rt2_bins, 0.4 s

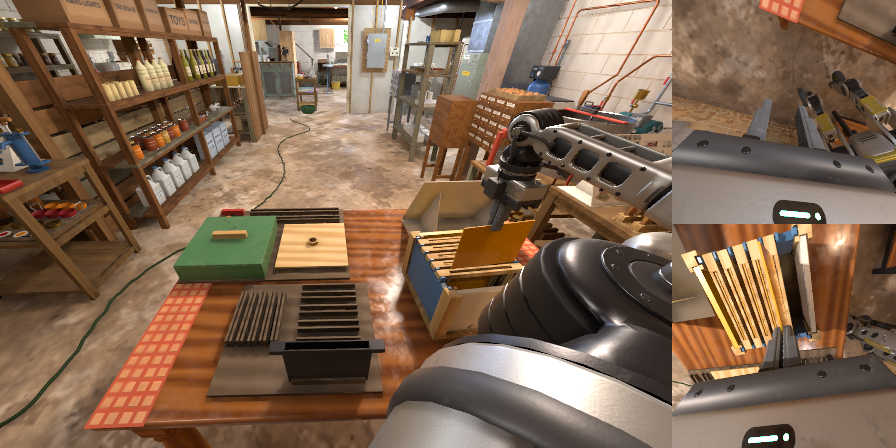R 157 -637 322, -3 -4 -100, -78 63 0, 2. L 410 190 329, 0 0 -100, -63 -77 0, 34. Base. Head -46 36. Camera 101 -63 645, 57 -58 -58, -72 -70 0

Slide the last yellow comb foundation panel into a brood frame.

0 126 125 126 128 128 126 255 128 128 128 128 128 128 177 128 128 128 128 128
